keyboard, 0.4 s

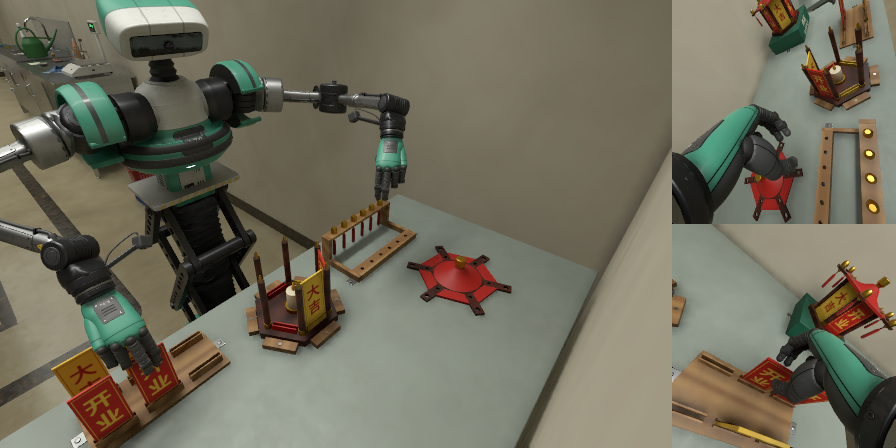R -346 548 400, 7 100 -4, 72 -8 -69, 28, tips 15 25 124, 24 68 125, 7 68 125, -10 40 66, -21 39 60. L 117 447 831, 0 100 0, 13 0 99, 34, tips 15 -22 124, 24 -71 125, 6 -71 126, -10 -40 66, -21 -39 59. Base. Camera 689, 0 55 83, 100 1 0

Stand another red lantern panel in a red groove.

R> f1 x9 thumb 0 5 0 index 0 -4 0 middle 0 -5 0
